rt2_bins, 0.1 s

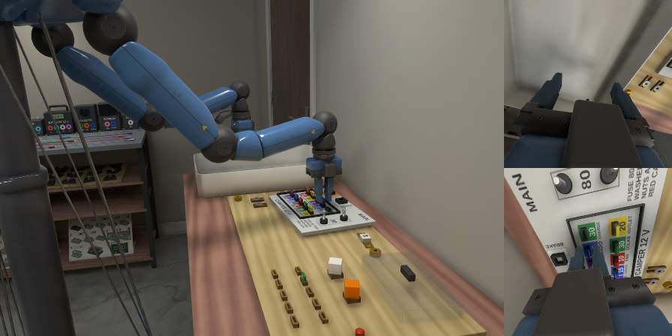R 604 -375 61, 1 0 -100, -90 44 0, 19. L 616 20 134, 0 0 -100, -34 -94 0, 94. Base. Camera -293 -1116 497, 62 74 -28, 76 -65 -4

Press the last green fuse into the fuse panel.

0 118 121 135 128 127 127 203 128 128 128 128 128 128 0 128 128 128
